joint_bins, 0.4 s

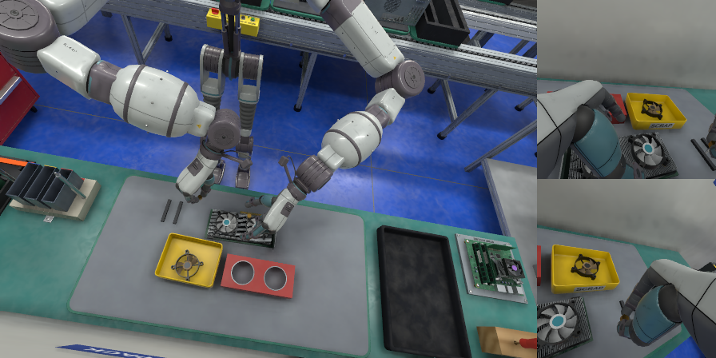R joints 96 17 -109 105 55 -98 136, 613 31 121, 0 0 -100, 73 -69 0, 0, tips 21 43 153, 24 72 155, 9 56 79. L joints 43 60 -54 106 66 -27 53, 655 189 96, 1 -70 -72, -100 -2 0, 56, tips 22 -5 153, 22 -110 155, 9 -54 87. Torso joints 557. Camera 941 196 888, -49 4 -87, -13 98 12

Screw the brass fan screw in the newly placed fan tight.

122 108 128 105 129 131 127 0 128 128 128 128 128 128 128 128 128 125 132 122 114 158 142 94 122 128 128 128 128 128 128 128 128 130 128
